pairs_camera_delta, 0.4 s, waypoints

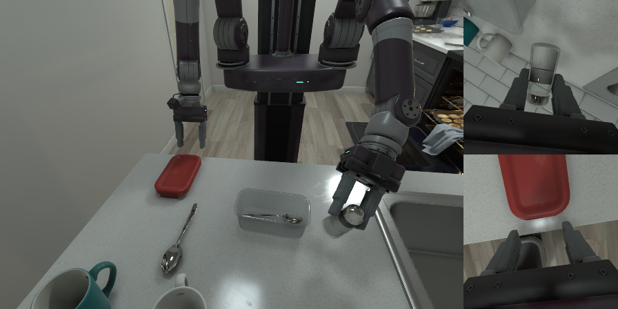R -131 -35 756, -1 96 27, -98 -6 18, 64. L 208 110 419, -50 85 -17, 87 49 -12, 37. Camera 450, -5 -82 -58

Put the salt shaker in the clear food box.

R: position x=+0 y=+0 z=+0 | L: position x=-39 y=-23 z=+10 rotation rx=+25.4 ry=-20.0 rz=+1.8 grip=-15
